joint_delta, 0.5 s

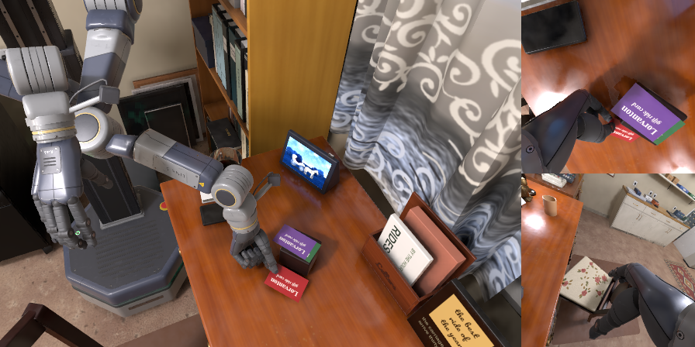R joints -69 62 40 84 -60 -94 35, 507 79 278, 4 18 -98, 92 -40 -4, 96, tips 15 -12 123, 21 106 124, 4 106 125, -13 107 122, -28 104 102. L joints -22 58 87 64 129 62 -28, 607 370 24, 78 28 -56, 52 19 83, 0, tips 15 -41 123, 17 -53 125, 6 -44 63, -10 -42 56, -22 -42 51. Torso joints 591. Camera 937 190 794, -60 26 -76, 39 92 1

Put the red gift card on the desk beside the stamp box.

R500500500501500500500500 L459496515571518528467504t500510500i499491500m500500502r500501502l500501501
